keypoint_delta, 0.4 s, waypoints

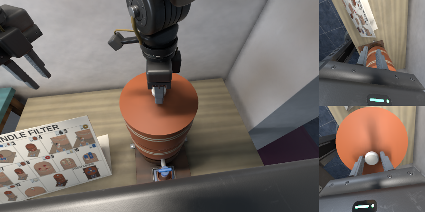R -1 316 251, 0 100 0, -3 0 100, 47. L -262 246 230, 0 100 0, 37 0 93, 24. Base. Head -7 57. Camera 717, 0 84 54, 100 0 0

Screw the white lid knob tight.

R500500499555499533444499468 L500500500500500500500500500 B500500500
